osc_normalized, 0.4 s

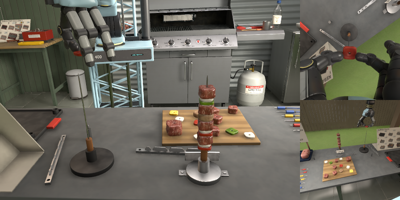R 818 15 1150, 0 1 -100, 75 66 1, 27, tips 0 -28 158, 30 94 176, 0 23 160, -30 95 176. Base. Camera 1487 181 1278, -92 1 -38, 3 100 -5

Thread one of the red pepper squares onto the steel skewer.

[0.030, -0.072, 0.019, -0.005, 0.001, -0.027, 0.84, 0.000, 0.000, 0.000, 0.000, 0.000, 0.000, 0.000, 0.000, 0.000, 0.000, 0.000, 0.000, 0.000, 0.000, 0.000]
